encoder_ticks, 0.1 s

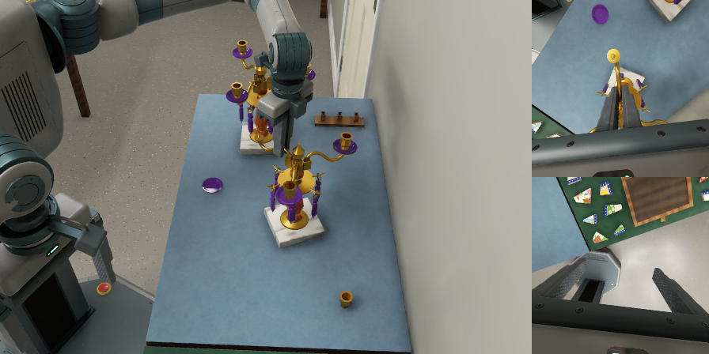R joints 110 47 -87 122 -69 97 -103, 478 -211 1180, 0 0 -100, 0 -100 0, 128. L joints 75 72 -78 122 87 -92 -142, 465 402 986, -5 -1 -100, 20 98 -2, 8. Torso joints 764. Base. Camera 893 -414 1821, -35 61 -71, 87 50 0
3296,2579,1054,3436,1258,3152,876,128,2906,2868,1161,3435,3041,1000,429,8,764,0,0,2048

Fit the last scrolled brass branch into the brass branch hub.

3296,2579,1054,3436,1257,3152,876,128,2906,2869,1161,3435,3041,1000,428,0,764,0,0,2048
